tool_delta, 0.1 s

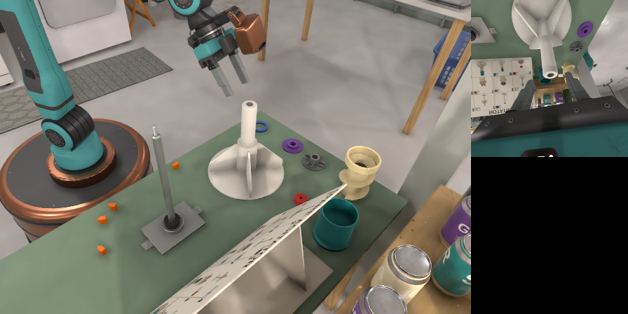R 9 442 714, 46 83 -30, 54 0 84, 61. Base. Camera 724, 1 69 72, 100 -2 0

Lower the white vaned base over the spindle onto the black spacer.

R500499518
